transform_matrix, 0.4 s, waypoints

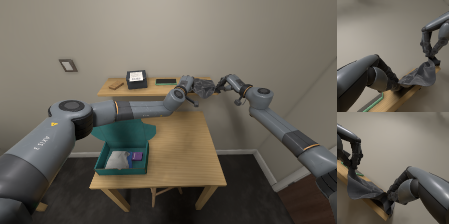R 757 -286 1162, 65 35 -67, 63 24 74, 0, tips 16 40 124, 24 49 124, 6 51 126, -13 48 121. L 748 -126 1160, 66 -32 -68, -64 23 -73, 0, tips 14 -41 124, 24 -49 125, 6 -51 125, -13 -47 121. Base. Head 0 42. Camera 134 0 1530, 74 0 -67, 0 -100 0
right matrix: -0.419 0.631 0.653 0.757 0.906 0.245 0.346 -0.286 0.058 0.736 -0.674 1.162; gripper: 0.000; thumb: 0.016 0.040 0.124; index: 0.024 0.049 0.124; middle: 0.006 0.051 0.126; ring: -0.013 0.048 0.121
left matrix: -0.388 -0.644 0.660 0.748 -0.920 0.226 -0.320 -0.126 0.056 -0.731 -0.680 1.160; gripper: 0.000; thumb: 0.014 -0.041 0.124; index: 0.024 -0.049 0.125; middle: 0.006 -0.051 0.125; ring: -0.013 -0.047 0.121
base: 0.000 0.000 0.000
head: 0.000 0.734

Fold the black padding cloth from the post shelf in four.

right matrix: -0.425 0.701 0.573 0.735 0.899 0.255 0.355 -0.296 0.103 0.666 -0.739 1.182; thumb: 0.021 0.072 0.109; index: 0.022 0.032 0.116; middle: 0.006 0.039 0.120
left matrix: -0.379 -0.719 0.583 0.728 -0.920 0.226 -0.319 -0.121 0.097 -0.658 -0.747 1.181; thumb: 0.021 -0.072 0.110; index: 0.022 -0.031 0.116; middle: 0.006 -0.042 0.120; ring: -0.013 -0.048 0.121
head: -0.002 0.733
